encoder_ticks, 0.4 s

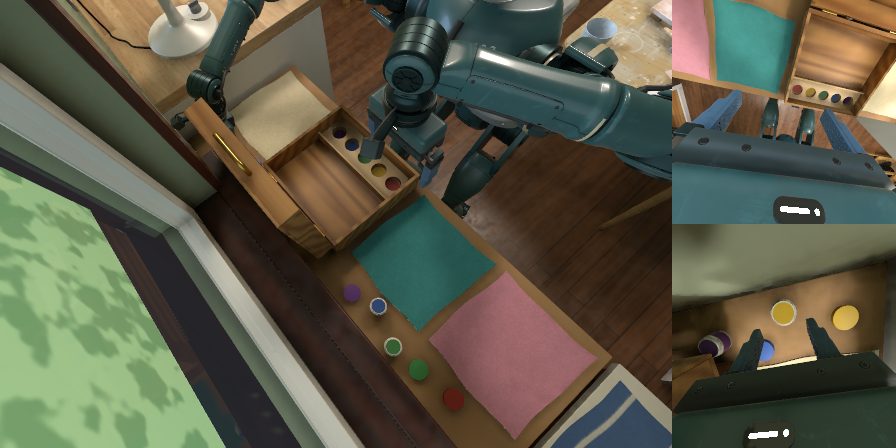R joints 106 42 -119 71 -80 64 -154, 614 -319 71, 25 -1 -97, 1 -100 1, 60. L joints 140 31 -107 94 -48 98 -121, 397 128 330, 0 0 -100, 0 -100 0, 110. Torso joints 262. Base. Camera 635 324 829, -14 -33 -93, -77 63 -10
3251,2522,697,2857,1141,2780,296,60,3637,2405,828,3118,1501,3164,674,110,262,0,0,2048

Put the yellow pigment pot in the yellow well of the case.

3232,2510,700,2831,1142,2769,286,60,3636,2405,828,3117,1501,3164,674,110,262,0,0,2048
